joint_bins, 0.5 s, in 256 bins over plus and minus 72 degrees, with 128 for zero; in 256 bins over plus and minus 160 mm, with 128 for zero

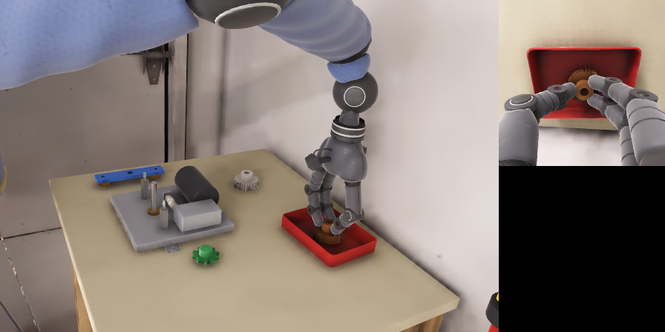R joints 116 25 -120 93 -70 22 48, 831 -138 896, 0 0 -100, -30 95 0, 16, tips 0 -19 176, 15 18 177, -15 20 178. Torso joints 557. Camera 486 -861 1371, 21 88 -43, 98 -19 8

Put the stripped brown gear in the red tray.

127 128 128 128 128 128 128 38 128 117 132 128 137 130 128 139 131 128
